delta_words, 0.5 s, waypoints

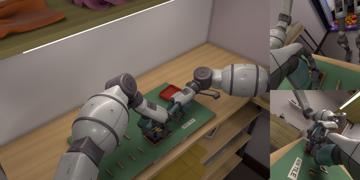R 123 775 733, -46 80 -39, -62 -61 -50, 0, tips 45 96 117, 40 136 149, 8 50 80. L 53 736 632, 1 100 1, -100 1 0, 0, tips 25 -45 133, 30 -71 135, 9 -56 79. Base. Camera 799, -2 63 78, 100 3 0

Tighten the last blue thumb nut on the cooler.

R right 2 down 11 away 1 tipaway 2 tipright 2t500500500i496473507m500500500 L near 1 cw 11 tipleft 1 open 1t505483491i500517490m500500500 B500500500
